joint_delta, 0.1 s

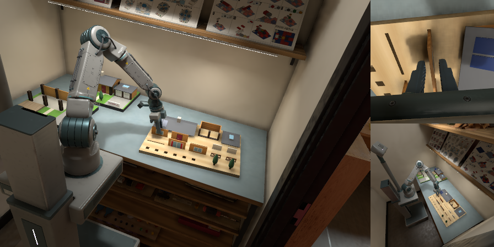R joints -24 44 -51 119 41 30 33, 484 -174 54, 2 -25 -97, 100 10 -1, 21. Torso joints 546. Base. Camera -572 -520 854, 82 17 -55, 29 -94 15

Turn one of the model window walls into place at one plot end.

R500503498496497508502479 B500500500
